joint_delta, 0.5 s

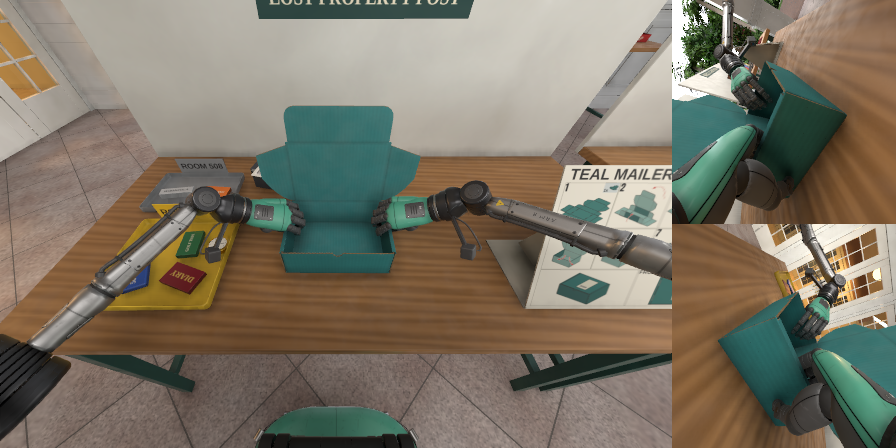R joints 72 55 -83 91 -57 37 82, 553 -129 821, 44 23 -87, -14 97 19, 11, tips 16 36 122, 26 63 126, 3 62 125, -13 63 121, -28 64 110. L joints 38 40 -35 93 85 -57 -85, 554 124 814, 46 -18 -87, 10 98 -15, 12, tips 13 -36 123, 21 -64 126, 4 -64 126, -12 -64 122, -28 -67 109. Torso joints 229. Base. Head 0 39. Camera 148 0 1279, 68 0 -73, 0 -100 0

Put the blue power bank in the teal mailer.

R568566506601471519603518t499488502i496506499m501507500r500508500l500508500 L521552530608503455611557t503532502i500474500m500473500r500475500l501476499 B500500500
